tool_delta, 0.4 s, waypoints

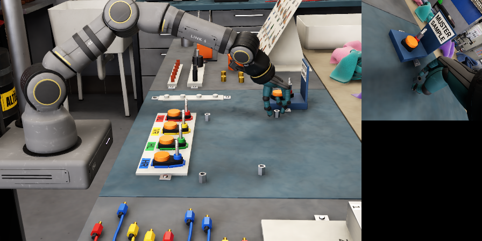R 242 451 1195, 0 100 0, 93 0 37, 15, tips 13 20 104, 13 59 105, 6 37 62. Base. Camera 469, -1 37 93, 100 4 0

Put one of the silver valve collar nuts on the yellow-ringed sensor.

R500501500500500500494t500504500i500496500m500500501 B500500500
